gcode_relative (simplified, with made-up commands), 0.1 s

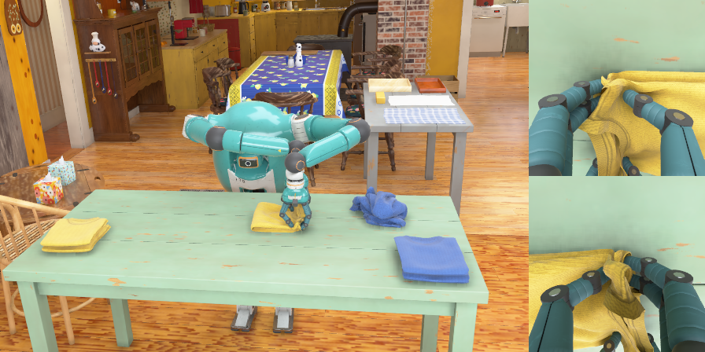R 405 220 799, 2 -3 -100, -3 100 -3, 12, tips 0 -14 142, 12 16 145, -12 16 145. L 540 231 799, -1 -1 -100, 2 -100 1, 19, tips 0 16 143, 12 -21 147, -12 -20 147. Base. Camera 2310 418 1661, -92 -15 -35, -15 99 -4

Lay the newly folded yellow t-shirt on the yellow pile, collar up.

T1 G91 G1 X0.0 Y0.0 Z0.0 A0.0 B0.0 C0.0 S10.4
T2 G91 G1 X-0.2 Y0.0 Z0.4 A0.0 B0.0 C0.0 S25.9
T2 M100 (thumb) 0.0 -3.2 -0.9
T2 M100 (index) 0.0 1.8 -0.7
T2 M100 (middle) 0.0 1.3 0.1
